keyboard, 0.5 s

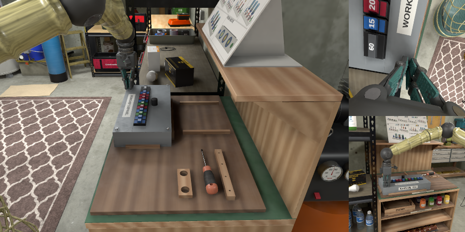R -204 462 1082, 0 100 0, -100 0 7, 7. Camera 558, 0 50 86, 100 -1 0

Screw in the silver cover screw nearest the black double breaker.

> a13 w10 e59 x7
